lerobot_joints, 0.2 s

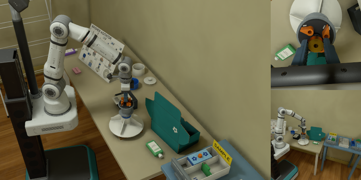R joints 21 9 118 0 53 170, 451 -154 247, 0 0 -100, 19 98 0, 29. Torso joints 421. Base. Camera 198 -1514 1409, 17 76 -62, 98 -21 1
{"j1.pos": 21.4, "j2.pos": 9.1, "j3.pos": 117.5, "j4.pos": 0.0, "j5.pos": 53.3, "j6.pos": 169.8, "grip.pos": 26, "t1.pos": 421.4, "forward.pos": 0.0, "left.pos": 0.0, "turn_left.pos": 0.0}

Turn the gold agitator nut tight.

{"j1.pos": 21.4, "j2.pos": 9.2, "j3.pos": 117.5, "j4.pos": 0.0, "j5.pos": 53.3, "j6.pos": 169.8, "grip.pos": 40, "t1.pos": 421.4, "forward.pos": 0.1, "left.pos": 0.0, "turn_left.pos": 0.0}
